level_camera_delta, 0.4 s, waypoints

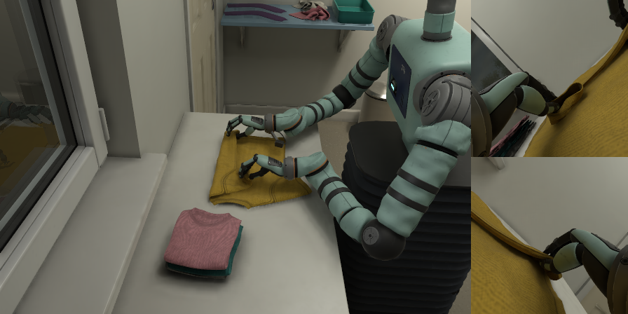R -6 711 1129, -72 69 6, -69 -72 6, 5, tips 14 31 104, 18 49 105, 3 48 105. L 33 708 911, -73 68 5, 68 73 -6, 3, tips 12 -30 105, 17 -44 106, 4 -47 105. Base. Camera 1542, 1 58 82, 100 -1 0

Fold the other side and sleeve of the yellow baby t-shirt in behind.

R499498500500500500513t499493501i500506500m500507500 L499498500500500500516t501506500i501487500m500492500 B500500500
